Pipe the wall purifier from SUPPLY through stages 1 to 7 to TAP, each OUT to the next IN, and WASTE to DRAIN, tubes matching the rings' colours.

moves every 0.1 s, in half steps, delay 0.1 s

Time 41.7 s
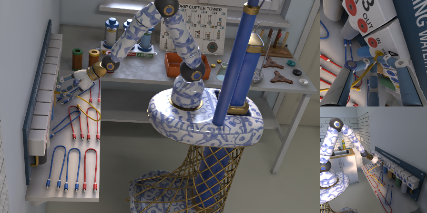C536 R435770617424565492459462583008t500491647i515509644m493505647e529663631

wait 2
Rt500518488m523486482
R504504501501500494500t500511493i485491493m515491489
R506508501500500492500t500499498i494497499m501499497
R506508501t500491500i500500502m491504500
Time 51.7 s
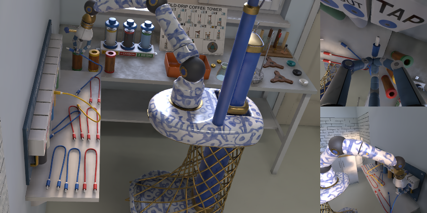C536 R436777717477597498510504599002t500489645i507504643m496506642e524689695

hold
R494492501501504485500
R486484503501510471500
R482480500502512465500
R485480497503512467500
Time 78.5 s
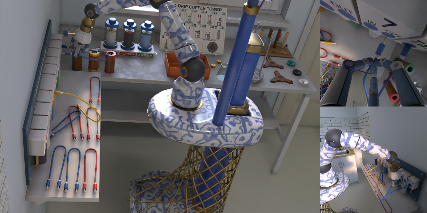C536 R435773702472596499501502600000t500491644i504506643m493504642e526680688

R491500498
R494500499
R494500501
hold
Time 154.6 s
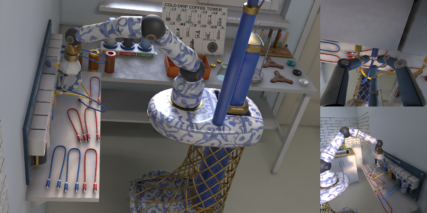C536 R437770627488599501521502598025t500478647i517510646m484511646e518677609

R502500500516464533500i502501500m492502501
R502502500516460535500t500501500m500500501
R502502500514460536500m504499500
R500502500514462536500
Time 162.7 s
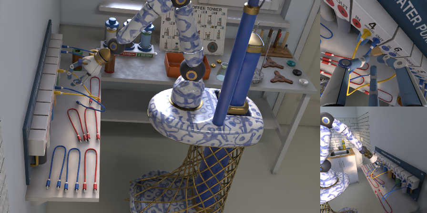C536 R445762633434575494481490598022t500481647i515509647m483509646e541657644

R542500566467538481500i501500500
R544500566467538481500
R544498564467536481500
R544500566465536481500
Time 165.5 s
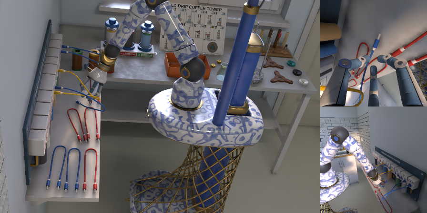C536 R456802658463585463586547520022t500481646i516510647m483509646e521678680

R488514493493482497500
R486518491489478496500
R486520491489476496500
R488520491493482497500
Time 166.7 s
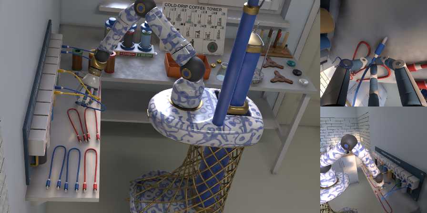C536 R452810653474582450582546534011t500485645i511506644m489506644e511689680

Rt500515492i482489487m518490488
Rt500515492i483489488m517490488
hold
Rm515490489
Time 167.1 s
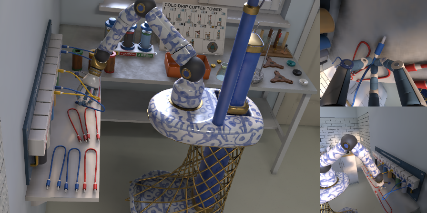C536 R452810653474582450582546534003t500488644i506505642m494505642e511689680

hold
hold
R500498502
R506486509
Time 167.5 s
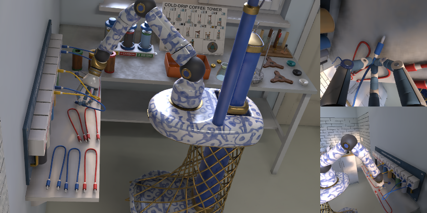C536 R452810653474582450582546534003t500488644i506505643m494506642e511689680

R510470518
R517448531505492503500
R522432540510484508500
R523424544517474512500
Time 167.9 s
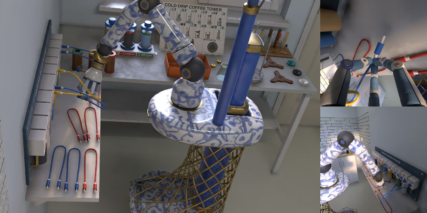C536 R455802658474583451580547538002t500488644i506505643m494506642e515684679

R523422546522468515500e551446482
R524422544522464515500
R525424546522464515500
R525424546524464517500
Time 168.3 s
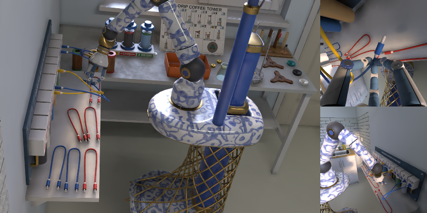C536 R460785668475587458562548562002t500488644i506505643m495506642e526672675

R523424544524464515500
R522426540527464510500
R512430536528464508500
R483444516530464505500
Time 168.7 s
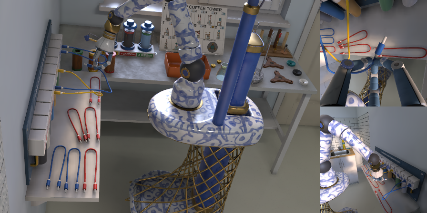C536 R464769678476592469538539584002t500488644i506506643m495505642e536663669

R454460494531466503500
R431476479531468503500
R426488472530470503500
R433502477526472504500
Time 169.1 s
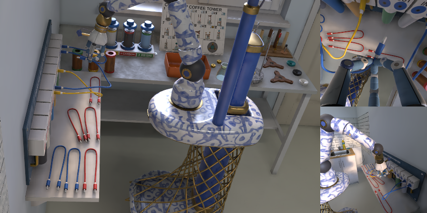C536 R454762677479596484514519597002t500488644i506506643m494505642e536661662

R445518482521476503500
R461526491517484502500
R472528496511488504500
R483522498507492503500
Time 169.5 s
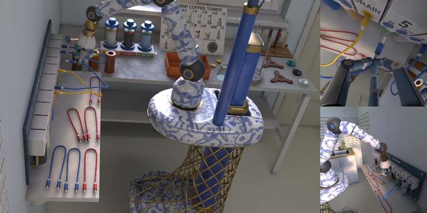C536 R443766674479598495498505600002t500488644i506506643m494505642e527665660

R489514498504496501500
R496508499504498501500
hold
R500500500
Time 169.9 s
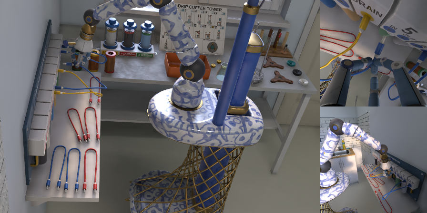C536 R441769674478598498495501600002t500488644i506506643m494505642e524667659

hold
hold
hold
R494504501
R488508503498500500500
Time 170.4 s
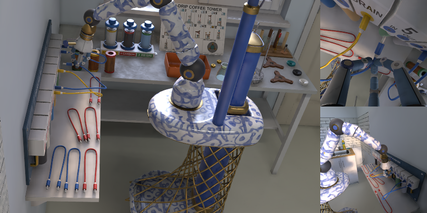C536 R441769674478597498495501600002t500488644i506506643m494505642e524667659

R484508504
R486506501498498500500
R487502499
R489500498
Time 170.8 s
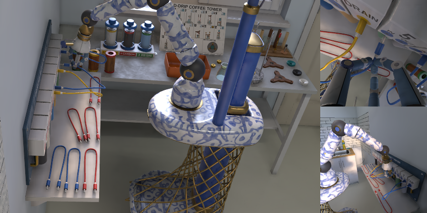C536 R438771674478597496494502600002t500488644i506506643m494505642e522669660

R490500500
R492500500
R494498499
R494498499
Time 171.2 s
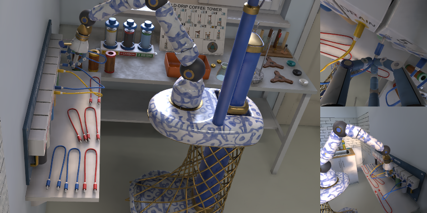C536 R436771674478597496494502600002t500488644i506506643m494505642e520670661

Rt500514493
hold
Ri485489489
R495498497t500514492
hold
R500498500m515489489
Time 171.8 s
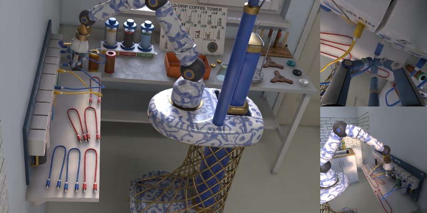C536 R436771674478597496494502600002t500489644i506506643m494506642e520670661

R506498501
R506500501
R507500503
R503500503t500515492
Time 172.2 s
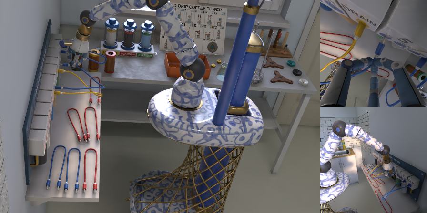C536 R437771674477597496494502600002t500489644i506506643m495505643e521670660

R496500501
R492500500
R492500500
R494500499
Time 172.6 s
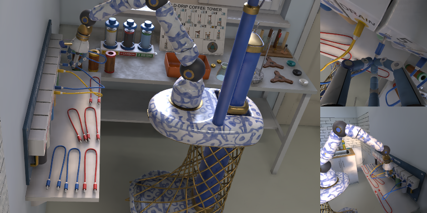C536 R437771674478597496494502600002t500489644i506506643m495505643e520670661

R496500499i484488488
hold
hold
R499496494500504498500t500514492i485489489m514490489
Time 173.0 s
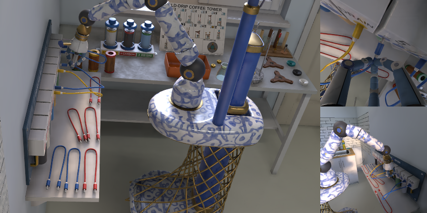C536 R436771674478597496494502600002t500489644i506506643m494505643e520670661

R497492488500506498500t500513494i487490491m513491491
R494494491500508498500t500512494i488490492m511491492
R489498496501506498500t500511494i489491492
R485500499501504498500t500511494m510492492
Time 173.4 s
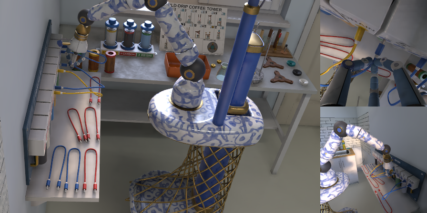C536 R436770673479598497499503600003t500489645i506506643m494506643e519670659

R485502497t500511495i490491493m510492493
R487502497
R489500498t500510495
Rm510492493
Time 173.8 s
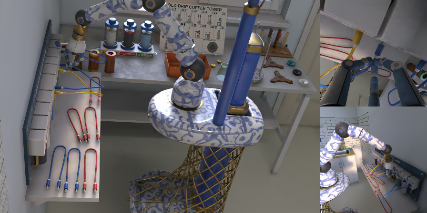C536 R434770673480598498500502600003t500489645i506506644m494506643e517672659

hold
R492498500
hold
Rm509492494
hold
Rt500510495
R494500499t500505497i496494496m504495496
R496500499t500496500i506500501m494501501
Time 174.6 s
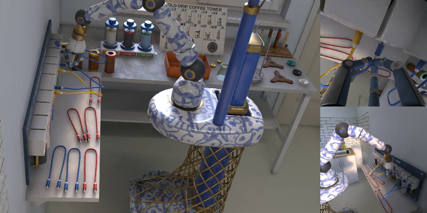C536 R434770673480598498500502600003t500488645i506506644m494506644e517672659

Rt500489501i513505503m487505503
R498498500500498502500t500489501i516506503m486506503
R500500500505490511500t500492501i515506503m489506502
R500500500507482521500t500497501i506502501m495503501e529480510
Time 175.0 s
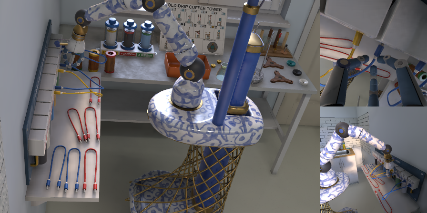C536 R433770673479598498499502600026t500478646i517511646m483510646e517672659

R501500498511474530500i501500500
R500500500514470536500t500501500
R500502498514468536500
R500504498514468536500
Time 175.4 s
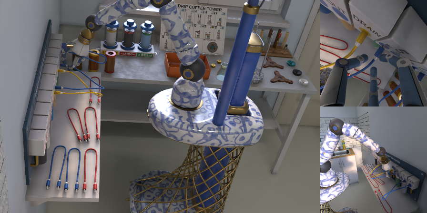C536 R433770672457590500480490598032t500477647i521512646m480512647e524667661

R500504500513468538500
R500504500512468536500
R498502500514470532500
R497500497511474528500i501496501
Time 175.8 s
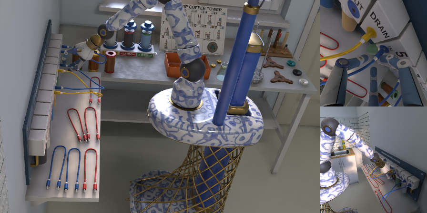C536 R432771673436576497463473589031t500477646i519515646m480512647e531667671

R499500496507482521500i502495501
R500502498503488514500
hold
R499502502500498502500i500500499
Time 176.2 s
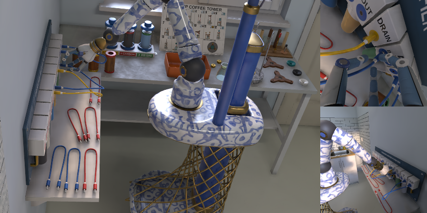C536 R431770672426567492457463583031t500477646i521511647m480512647e535670683

Ri499500499
R500500500
Ri499501500
R500500500
R498500499
R495500497500502500500t500503500i497499500m503498500
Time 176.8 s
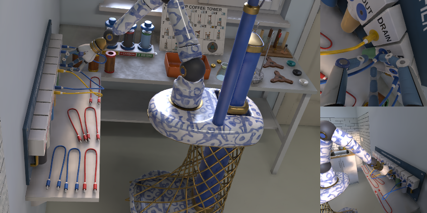C536 R431770672426567492457463582031t500477646i520511647m480512647e535671684

Rt500505500i499500500m504497500
Ri501500500m504497500
Rt500505500i501500500m505497500
Rt500505500m505497500
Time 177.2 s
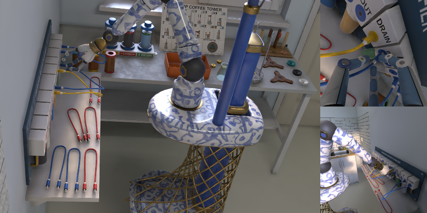C536 R431770672426567492458463583025t500481646i519512647m483510647e535671683

Rt500505500m505497500
Rt500505500m505497500
Rt500505500m505497500
Rt500505500m505497500
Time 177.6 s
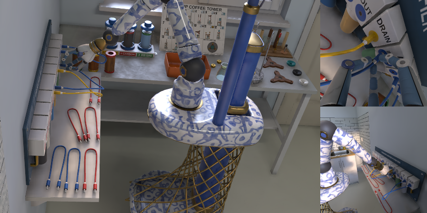C536 R431770672426567492458463583017t500487647i520512647m488507647e535671683

Rt500500499m505497500
Rt500499499m505497499
Rt500506498i494496498m507496496
Rt500514494i485491493m515492489
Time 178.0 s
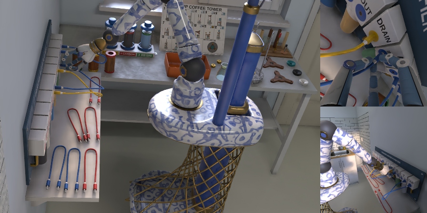C536 R431770672426567492458463583014t500488646i520512647m492504648e535671683

Rt500520489i476487486m523487482
R498500500t500520488i475486485m523486481
R494504501t500518489i476486486
R488506503m522486482
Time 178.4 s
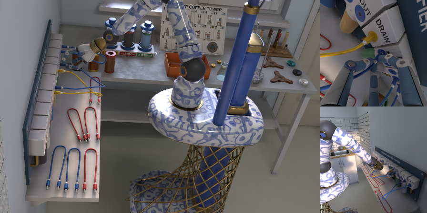C536 R431770672425566493458462583009t500492646i518511645m494504646e535671683

R482508502i478487488
R478508503
R474508504
R470510503
